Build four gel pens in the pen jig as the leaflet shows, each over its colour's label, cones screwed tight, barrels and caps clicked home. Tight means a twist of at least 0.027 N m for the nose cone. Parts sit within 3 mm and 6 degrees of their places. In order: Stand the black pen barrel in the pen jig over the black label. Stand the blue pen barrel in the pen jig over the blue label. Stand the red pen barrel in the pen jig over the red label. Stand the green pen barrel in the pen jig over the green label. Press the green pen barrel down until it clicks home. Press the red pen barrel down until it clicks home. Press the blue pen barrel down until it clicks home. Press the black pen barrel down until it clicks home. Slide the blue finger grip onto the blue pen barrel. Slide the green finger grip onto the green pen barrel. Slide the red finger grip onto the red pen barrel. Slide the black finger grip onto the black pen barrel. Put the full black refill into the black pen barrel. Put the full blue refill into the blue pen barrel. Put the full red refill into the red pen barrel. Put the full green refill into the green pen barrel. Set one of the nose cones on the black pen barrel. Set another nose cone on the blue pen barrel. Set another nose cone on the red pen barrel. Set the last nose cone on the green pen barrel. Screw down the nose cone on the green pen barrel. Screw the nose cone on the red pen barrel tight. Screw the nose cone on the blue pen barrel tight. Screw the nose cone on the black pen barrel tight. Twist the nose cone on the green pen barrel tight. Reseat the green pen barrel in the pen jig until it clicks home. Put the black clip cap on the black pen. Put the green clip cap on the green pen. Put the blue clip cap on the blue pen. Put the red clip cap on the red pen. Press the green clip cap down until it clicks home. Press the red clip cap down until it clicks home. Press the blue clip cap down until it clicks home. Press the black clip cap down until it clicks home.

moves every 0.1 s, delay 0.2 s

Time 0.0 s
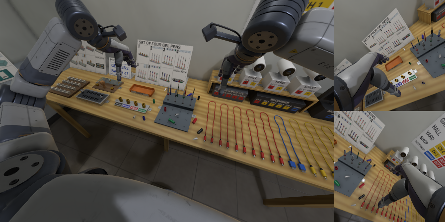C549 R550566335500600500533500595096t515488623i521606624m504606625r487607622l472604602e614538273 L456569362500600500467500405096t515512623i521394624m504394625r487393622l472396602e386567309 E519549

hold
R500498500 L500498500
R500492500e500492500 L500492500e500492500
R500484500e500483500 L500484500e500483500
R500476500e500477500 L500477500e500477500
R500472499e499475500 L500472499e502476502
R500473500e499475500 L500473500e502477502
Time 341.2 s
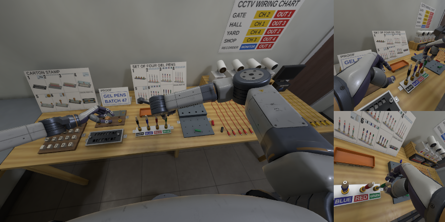C549 R498633352500600500521500598017t515531625i523563626m506563625r490540564l478540558e574557323 L424624342572568511486530406010t515471624i515436625m507456574r490460566l479461560e361557249 E493549

R501500500500443500500e535482487
R501501500500450501500
R500499501500462502500
R500500501499472501500e499477498
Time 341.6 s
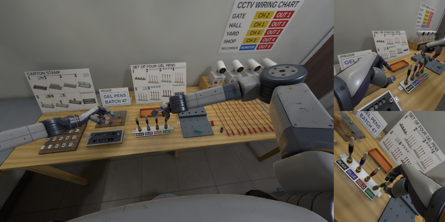C549 R499635352501600500452501587017t515531625i523562626m506563625r490540566l479539559e587554319 L424626342572568511486530406010t515471624i515436625m507456574r490460566l479461560e361558250 E493549

R500499501500475500500e488471501
R500499501500476500500
R500499502500478501500e492488501
R500500502500480501500e505512500
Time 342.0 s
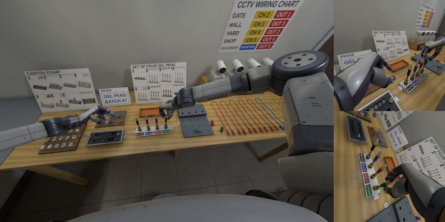C549 R499635352501600500415500553017t515531625i523562626m506563625r490540566l479539560e586542318 L424625342572568511486530406010t515471624i515436625m507456574r490460566l479461560e361558250 E493549

R500501501500480500500e515534499
R501501500500479500500
R501500500500479500500
R500500500500477500500
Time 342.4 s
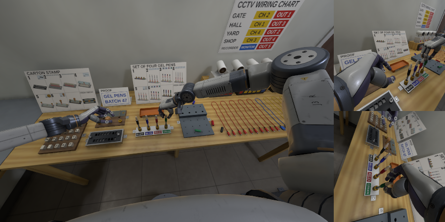C549 R499634352500600500405500530017t515531625i523562626m506563625r490540566l479539560e588547318 L424625342572568511486530406010t515471624i515436625m507456574r490460566l479461560e361558250 E493549

R500500500500469500500
R500500500500460500500
R500500501500452500500e471523510
R499501501500447500500
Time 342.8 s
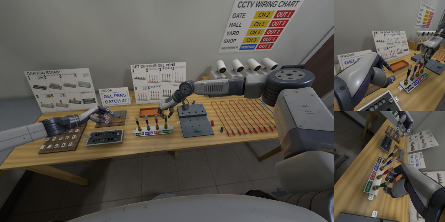C549 R499634352500600500401500489017t515531625i523562626m506563625r490540566l479539560e588563319 L424625342572568511486530406010t515471624i515436625m507456574r490460566l479461560e361558250 E493549

R498500501500444500500e447510514
R498500500501442499500
R499500500501442499500e439499509
R499501500501442499500
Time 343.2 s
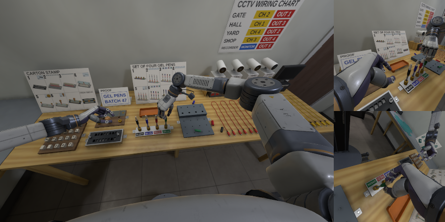C549 R499634352499600500427499431017t515531625i523562626m506563625r490540566l479539560e575567322 L424625342572568511486530406010t515471624i515436625m507456574r490460566l479461560e361558249 E493549

R499500501501443499500
R499500500501443498500e451493499
R500500500501457498500
R500499501501477498500
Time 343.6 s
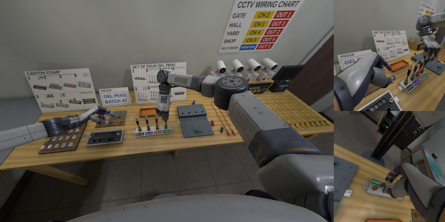C549 R498635352498600500500500400017t515531625i523562626m506563625r490540566l479539560e552568325 L424625342572568511486530406010t515471624i515436625m507456574r490460566l479461560e361558250 E493549

hold
hold
hold
Rt500506500i500494500m500495500
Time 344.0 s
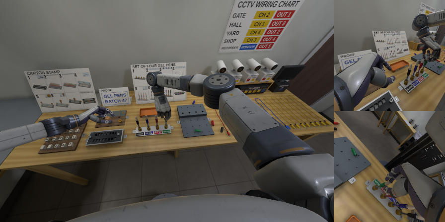C549 R498634352499600500538500408017t515531625i523562626m506563625r490540566l479539560e544566324 L424625342572568511486530406010t515471624i515436625m507456574r490460566l479461560e361558250 E493549

hold
Rt500506500i500493500m500495500
Rt500505500i500493500m500495500
Rt500500499i500498499m500495500
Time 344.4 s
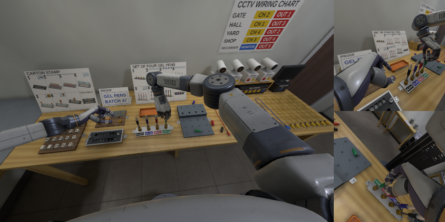C549 R498634352500600500538500408008t515536625i524558626m506559625r490540566l479539560e544566324 L424625342572568511486530406010t515471624i515436625m507456574r490460566l479461560e361558250 E493549

Rt500503499i500496498m500499499
Rt501511497i499493498m500497498r500500499l500500499
Rt501517495i498490497m500495497r500500497l500500497
Rt501515495
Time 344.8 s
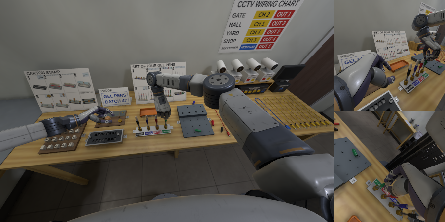C549 R498634352500600500538500408005t515536625i524555626m506556626r490540566l479539560e544566324 L424625342572568511486530406010t515471624i515436625m507456574r490460566l479461560e361558250 E493549

Rm500494497r500500497l501500497
R500500500500505500500t503513495r500500497
R501500500500524500500l501501498
R501500500500545500500r500500497l500500498e532504502
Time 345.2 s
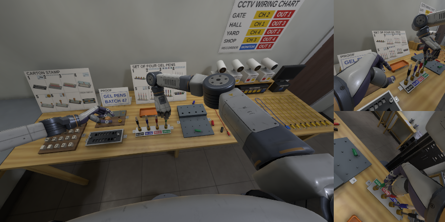C549 R498634352500600500538500407001t514538624i525553626m506556625r490540562l479539556e544566324 L424625342572568511486530406010t515471624i515436625m507456574r490460566l479461560e361558250 E493549

R501500501500555501500
R501500501500557501500t504515495m499492496r500501497l500500498e555501498
R501500500500557501500t504517494i497491497m499491496l500501498
R501500500500558500500t504519493i497490496m499490495e561497491
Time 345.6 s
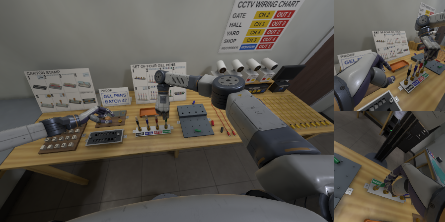C549 R498634353500600500478500402002t514538624i525553626m506557625r490540559l479540554e560568325 L424625342572568511486530406010t515471624i515436625m507456574r490460566l479461560e361558250 E493549

R501500500500558501500t504518493r500501499l500501499
R501500499500557501500l500501499e552488487
R500499499501553501500r500501499
R499499499501550501500e530472490
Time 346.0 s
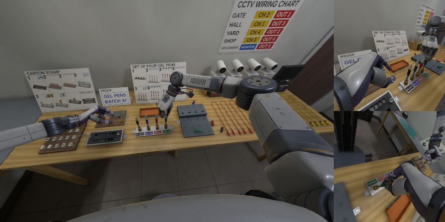C549 R499634353501600500414500448000t514540624i525553626m505555625r490541557l478541552e582565321 L424625342572568511486530406010t515471624i515436625m507456574r490460566l479461560e361558250 E493549

R499499499501541501500t504515494m501493497r499501499e515466494
R499499500500530501500t504511496i497493497m501496498r499501499
R499499500500523501500
R499499500500521500500r500501500e491469501
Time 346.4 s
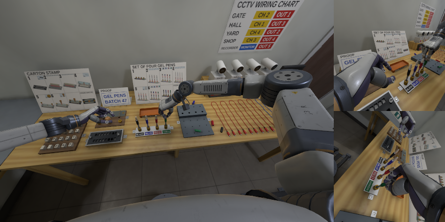C549 R499634352500600501400500510000t512541623i525552626m506555625r490542556l478542551e590553318 L424625342572568511486530406010t515471624i515436625m507456574r490460566l479461560e361558250 E493549

R499499500500521500500t505513495m500492496
R499500500500521500500t505516494i497493497m500490495e484472502
R499500500500522500500m500489495e496491500
R499500500499523500500m500489495
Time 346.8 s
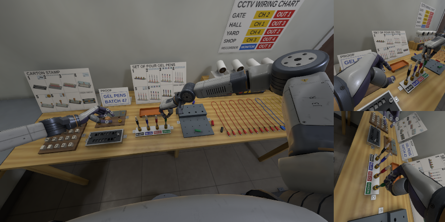C549 R499634352500600500408500538000t512541623i525551625m506558625r490543556l478542551e586542318 L424625342572568511486530406010t515471624i515436625m507456574r490460566l479461560e361558250 E493549

R500500501500524500500t507516494i498495498
R500499502500525500500
R499500501500530499500t509514495i498496499
R499500501500541499500t509510497i498498499m499489495e490520506
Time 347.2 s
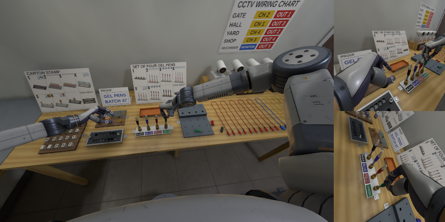C549 R499634351500600500421500561000t509541623i524550625m506559626r490543556l478542551e588545318 L424625342572568511486530406010t515471624i515436625m507456574r490460566l479461560e361558250 E493549

R499500501500552500500t509512496m499488494e474515511
R499500502500557500500t509514495i499498499m499486493
R500499502500558500500t509517494m499485493
R500500501500558499500i500501500e452515512
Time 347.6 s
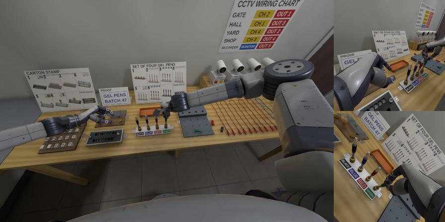C549 R498635352499600500474500596000t510541623i523548624m507560626r490543556l478542551e581555322 L424625342572568511486530406010t515471624i515436625m507456574r490460566l479461560e361558250 E493549

R500500502500559499500i501503501m499484492
R500501502499558499500i501506502
R501500501499550499500e464517502
R501500501499530499500i502509504m497484492
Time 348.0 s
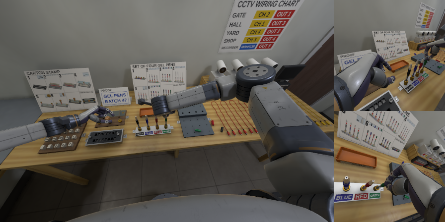C549 R498633352499600501543500590000t512542623i522544622m507560626r490543556l478542551e567559325 L424624342572568511486530406010t515471624i515436625m507456574r490460566l479461560e361558250 E493549

hold
Ri503511505m497482491
hold
Rt509513495i502508504m500482491
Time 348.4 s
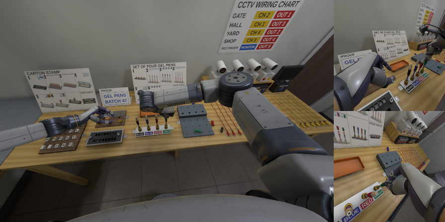C549 R498634352499600501578500562000t510544622i522544622m506560627r490543556l478542551e557565325 L424625342572568511486530406010t515471624i515436625m507456574r490460566l479461560e361558250 E493549

Rt505511495i499497499m501497499
Rt503511495
Rt502506497i499500499m500503501r500500501l500500501
Rt501494501i501510502m500510503r500499502
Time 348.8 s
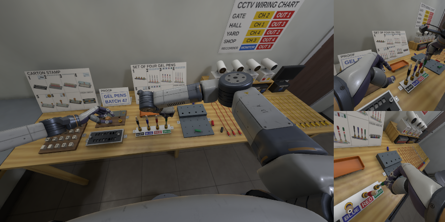C549 R498634352499600501578500562000t515546622i523547624m506548621r490543556l478542551e557565326 L424625342572568511486530406010t515471624i515436625m507456574r490460566l479461560e361558250 E493549

Rt501484502i501516502m501516504r500498505l501498504
Rt501482503i502514502m501516505r500498508l501498507
Ri502516502m501517505
Ri502520503m501518506r500499504l500499504
